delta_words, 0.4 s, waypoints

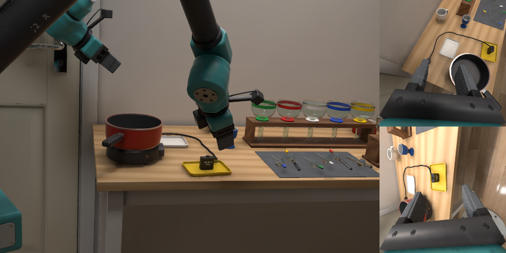R 97 344 1146, 22 76 62, 40 51 -76, 72. L -209 246 1416, 66 61 44, 47 13 -87, 53. Camera 500, 2 28 96, 100 -8 0

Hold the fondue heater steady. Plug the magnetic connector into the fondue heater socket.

R right 9 down 26 away 22 tipnear 2 ccw 20 tipright 8 close 3 L right 12 down 20 near 11 tipnear 1 cw 1 close 4
